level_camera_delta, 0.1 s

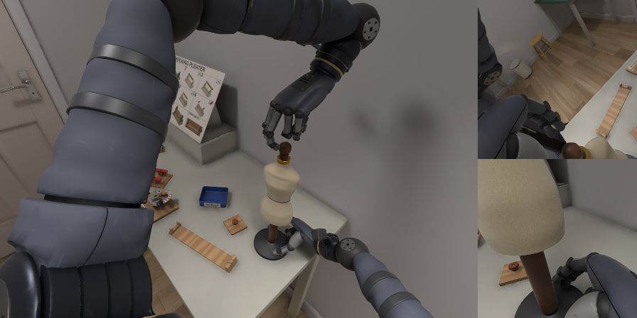R 108 614 417, -75 66 5, -2 -9 100, 65, tips 20 7 125, 24 87 125, 8 88 125, -10 41 64, -21 39 58. L 96 257 413, 0 100 0, 88 0 47, 42, tips 15 -19 124, 24 -75 125, 6 -75 126, -10 -40 66, -21 -39 60. Base. Head 45 37. Camera 1438, 0 60 80, 100 0 0

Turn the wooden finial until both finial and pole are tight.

R511488499499500499499t495501500i500500500m498498500r500500501l501500499 L486482486500500500501t500501500i500500500m500500500r500500500l500500500 B500500500
